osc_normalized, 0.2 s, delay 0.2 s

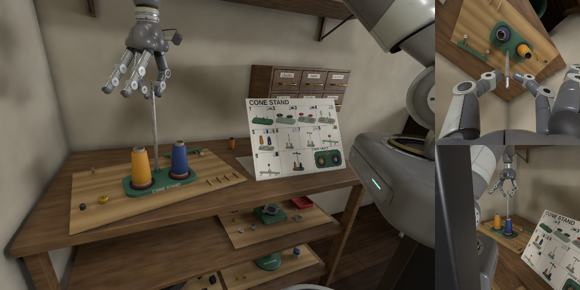R 702 -100 1078, 0 0 -100, 16 99 0, 22, tips 0 -24 176, 30 122 159, 0 22 178, -30 125 157. Base. Camera 347 447 1170, 24 -89 -38, -96 -28 5

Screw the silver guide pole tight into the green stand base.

[0.001, -0.005, -0.002, 0.000, 0.001, 0.483, 0.85, 0.000, 0.000, 0.000, 0.000, 0.000, 0.000, 0.000, 0.000, 0.000, 0.000, 0.000, 0.000, 0.000, 0.000, 0.000]
